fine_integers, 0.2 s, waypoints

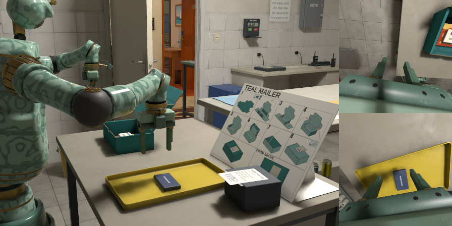R 443 -365 100, -1 1 -100, 100 -8 -1, 76. L 404 250 162, -1 1 -100, -17 -98 0, 46. Base. Camera 13 -1315 478, 44 87 -25, 89 -45 0
44276,-36453,9968,-23024,-21191,-72,7554,40428,24980,16207,-31250,2737,121,4609,0,0,0

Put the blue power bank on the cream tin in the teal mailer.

44486,-41683,9517,-23145,-21121,51,7554,40444,24982,16200,-31238,2736,124,4609,-3,-7,-1
